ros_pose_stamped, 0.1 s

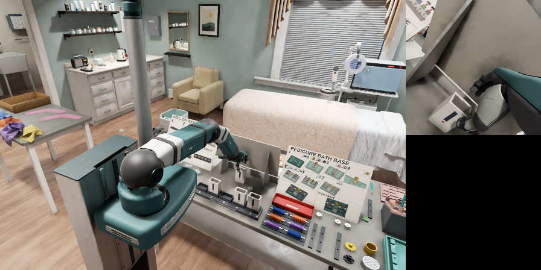R 146 761 130, 6 24 -97, 9 96 25, 60, tips 15 9 124, 21 84 125, 4 84 125. Base. Camera 436 -417 958, -37 80 -46, 90 43 1
pose: {position: {x: 0.1461, y: 0.7607, z: 0.1299}, orientation: {x: 0.047, y: 0.991, z: 0.124, w: 0.025}}
gripper: {position: 0.0597}
thumb: {thumb_x: 0.0147, thumb_y: 0.0092, thumb_z: 0.1241}
index: {index_x: 0.0212, index_y: 0.0837, index_z: 0.1255}
middle: {middle_x: 0.0039, middle_y: 0.0842, middle_z: 0.1249}
base: {forward: 0.0000, left: 0.0000, turn_left: 0.000}

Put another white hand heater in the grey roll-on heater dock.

pose: {position: {x: 0.1467, y: 0.7650, z: 0.1285}, orientation: {x: 0.047, y: 0.990, z: 0.132, w: 0.027}}
gripper: {position: 0.0599}
thumb: {thumb_x: 0.0149, thumb_y: 0.0090, thumb_z: 0.1240}
index: {index_x: 0.0211, index_y: 0.0839, index_z: 0.1255}
middle: {middle_x: 0.0039, middle_y: 0.0844, middle_z: 0.1249}
base: {forward: 0.0001, left: 0.0000, turn_left: -0.001}
